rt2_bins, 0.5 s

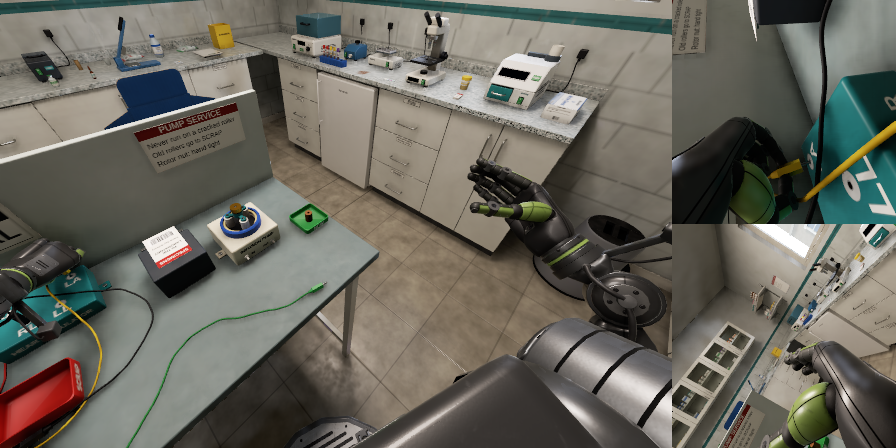R 297 -386 307, 73 66 17, 66 -75 3, 96, tips 15 -12 123, 21 106 124, 4 106 125, -13 107 122, -28 104 102. L 679 399 68, 65 48 -59, -62 79 -5, 2, tips 17 -34 107, 19 -57 108, 7 -44 65, -10 -42 57, -22 -41 52. Base. Camera 94 -34 555, 64 -30 -71, -42 -91 0

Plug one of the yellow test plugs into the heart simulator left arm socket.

0 128 128 128 128 128 128 0 128 128 128 128 128 128 128 128 128 128 128 128 128 128 128 121 124 128 128 128 128 255 128 125 127 128 130 127 128 127 127 128 128 128 128 128 128 128 128 128
